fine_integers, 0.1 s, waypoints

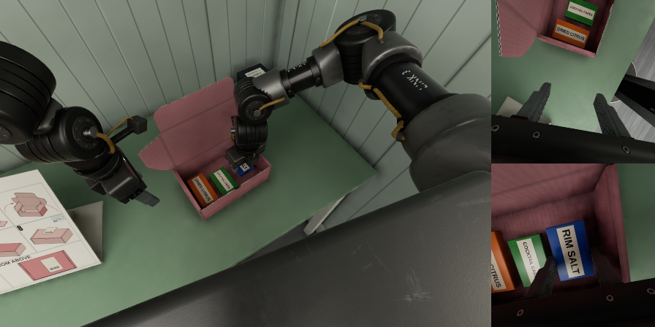R 491 -153 47, 16 5 -99, 27 -96 0, 51. L 396 103 236, 5 -17 -99, -94 -35 1, 66. Base. Head -20 58. Camera 116 -25 686, 50 -18 -85, -35 -94 0
49050,-15293,4732,-30764,-4181,-2595,5127,39613,10286,23644,24840,-17298,2058,6622,0,0,0,-3543,10110

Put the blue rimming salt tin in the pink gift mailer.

49017,-15269,1950,-30753,-4177,-2681,4549,39538,10375,23711,24785,-17255,2095,6622,93,-1,6,-3517,10106
